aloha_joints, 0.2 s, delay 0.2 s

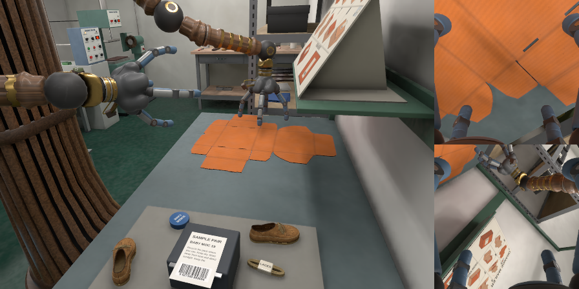R joints 101 44 -131 114 112 -27 -84, 535 -74 309, 46 87 -19, 9 17 98, 190, tips 0 -105 179, 104 0 179, 0 104 179, -104 0 179. L joints -7 46 59 42 -36 -77 -33, 773 388 72, -1 -7 -100, -100 5 0, 189, tips 0 105 179, 104 0 179, 0 -104 179, -104 0 179. Torso joints 634. Base. Camera 855 -794 500, -22 87 -44, 97 23 -4
[-0.116, 0.807, 1.031, 0.731, -0.637, -1.338, -0.583, 0.97, 0.000, 0.105, 0.179, 0.104, 0.000, 0.179, 0.000, -0.104, 0.179, -0.104, 0.000, 0.179, 1.759, 0.769, -2.284, 1.989, 1.954, -0.469, -1.474, 0.97, 0.000, -0.105, 0.179, 0.104, 0.000, 0.179, 0.000, 0.104, 0.179, -0.104, 0.000, 0.179, 0.634, 0.000, 0.000, 0.000]

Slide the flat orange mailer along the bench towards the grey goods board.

[-0.084, 0.813, 1.020, 0.669, -0.644, -1.300, -0.569, 0.97, 0.000, 0.105, 0.179, 0.105, 0.000, 0.179, 0.000, -0.105, 0.179, -0.105, 0.000, 0.179, 1.758, 0.770, -2.284, 1.990, 1.952, -0.467, -1.472, 0.97, 0.000, -0.105, 0.179, 0.105, 0.000, 0.179, 0.000, 0.105, 0.179, -0.105, 0.000, 0.179, 0.634, 0.000, 0.000, 0.000]
